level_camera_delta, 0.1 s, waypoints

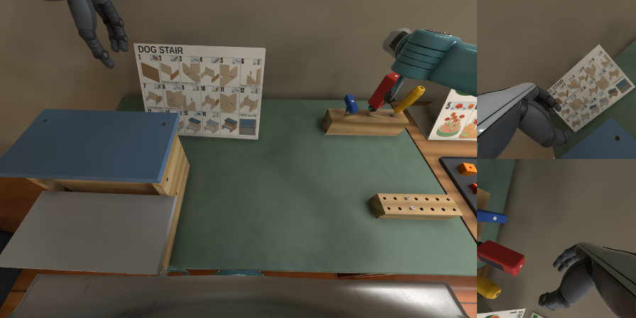R 446 260 502, 86 38 35, -35 -7 94, 58, tips 15 10 125, 21 83 125, 4 83 126. L -233 188 367, 0 100 1, -2 1 -100, 40, tips 15 -19 124, 21 -74 125, 4 -75 125. Base. Camera 1370, 0 83 56, 100 0 0

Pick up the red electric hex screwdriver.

R518506511502498489500i500500500m500500500 L500501499t500500500i500500500m500500500 B500501500
